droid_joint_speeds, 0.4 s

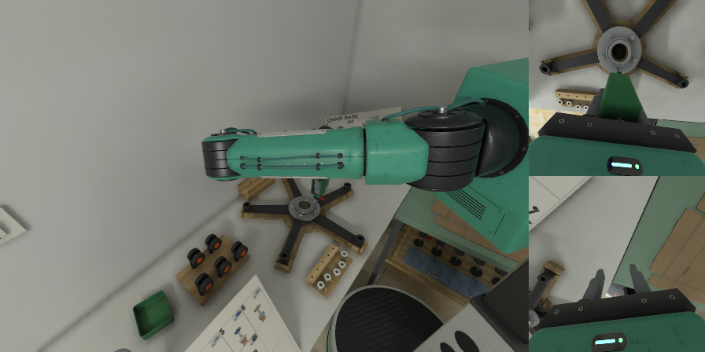R joints 73 47 -107 115 -115 69 101, 452 -207 167, 0 0 -100, -45 -89 0, 47. L joints 72 57 -101 126 66 -75 101, 415 240 218, 0 0 -100, 46 -89 0, 42. Torso joints 806. Base. Camera -168 610 852, 74 -19 -65, -30 -95 -5

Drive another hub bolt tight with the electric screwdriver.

[0.00, 0.00, 0.00, 0.00, 0.00, 0.00, 0.00, 0.57, 0.00, -0.01, 0.00, 0.00, 0.00, -0.01, -0.01, 0.71, 0.000, 0.000, 0.000, 0.000]
